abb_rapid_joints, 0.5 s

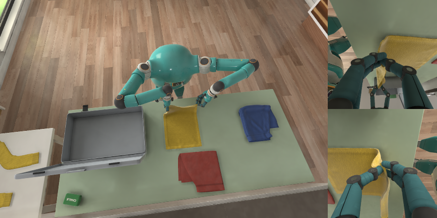R joints 123 62 -66 135 106 -92 -77, 348 -93 120, 5 0 -100, -100 1 -5, 0, tips 0 -6 142, 12 6 144, -12 8 145. L joints 117 101 -72 143 -66 62 67, 350 159 119, 6 -41 -91, 100 -1 7, 0, tips 0 3 142, 12 1 142, -12 -9 146. Torso joints 341. Base. Camera 876 -189 1269, -41 6 -91, 13 99 0
T_ROB_R: MoveAbsJ [123.3,61.9,-66.2,135.1,105.6,-92.4,-77.3], vmax, fine, tool0;
T_ROB_R: g_MoveTo 0.0;
T_ROB_R: Set_thumb [0.0,-5.6,142.0];
T_ROB_R: Set_index [11.5,5.6,143.6];
T_ROB_R: Set_middle [-11.5,8.4,145.2];
T_ROB_L: MoveAbsJ [116.8,100.5,-71.7,143.4,-66.2,61.5,67.1], vmax, fine, tool0;
T_ROB_L: g_MoveTo 0.0;
T_ROB_L: Set_thumb [0.0,2.7,141.7];
T_ROB_L: Set_index [11.5,1.2,142.1];
T_ROB_L: Set_middle [-11.5,-9.4,145.7];
Set_torso [340.6];
Set_base [0.0,0.0,0.0];

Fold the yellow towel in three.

T_ROB_R: MoveAbsJ [122.0,62.0,-66.6,136.2,105.5,-91.2,-76.7], vmax, fine, tool0;
T_ROB_R: Set_thumb [0.0,13.9,130.1];
T_ROB_R: Set_index [11.5,-8.3,136.6];
T_ROB_R: Set_middle [-11.5,-8.9,136.7];
T_ROB_L: MoveAbsJ [86.9,96.3,-39.4,143.3,-67.6,67.8,70.6], vmax, fine, tool0;
T_ROB_L: Set_thumb [0.0,-14.9,131.2];
T_ROB_L: Set_index [11.5,10.2,136.8];
T_ROB_L: Set_middle [-11.5,11.5,135.4];
Set_base [0.0,0.2,0.0];
